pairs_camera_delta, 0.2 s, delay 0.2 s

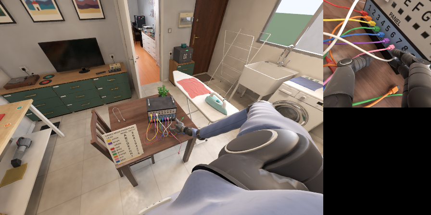R 85 173 1188, -63 -15 76, 47 -85 22, 42, tips 0 -18 177, 15 48 178, -15 46 178. Base. Camera 1738, 0 -72 -69

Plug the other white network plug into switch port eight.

position x=-2 y=-7 z=+7 rotation rx=+0.1 ry=-0.3 rz=-0.3 grip=+8 thumb thumb_x=+0 thumb_y=+0 thumb_z=-1 index index_x=+0 index_y=-2 index_z=-1 middle middle_x=+0 middle_y=+17 middle_z=-1 | base forward=+0 left=+0 turn_left=+0.0
